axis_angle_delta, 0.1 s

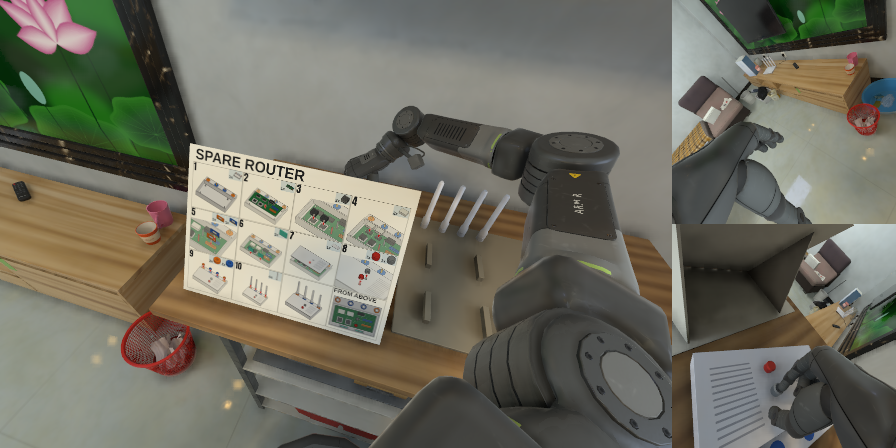R 488 -473 72, 1 1 -100, 52 85 1, 12, tips 15 27 125, 16 64 125, 6 43 74, -10 40 66, -21 39 60. L 295 419 328, 0 0 -100, -98 -17 0, 96, tips 15 12 123, 21 -106 124, 4 -106 125, -13 -107 122, -28 -104 102. Base. Head -39 40. Camera 110 -53 531, 52 -49 -70, -63 -77 7

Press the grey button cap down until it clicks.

right position: -0.4 -0.1 -2.1; rotation: -0.75 0.65 0.12 0.8; gripper: 1.3; thumb: 0.0 0.0 0.0; index: -0.1 0.3 0.1; middle: 0.0 0.0 -0.1; ring: 0.0 0.0 0.0; little: 0.0 0.0 -0.1
left position: 0.0 0.1 -0.1; rotation: 0.72 0.69 0.10 0.1
base: 0.0 0.0 0.0
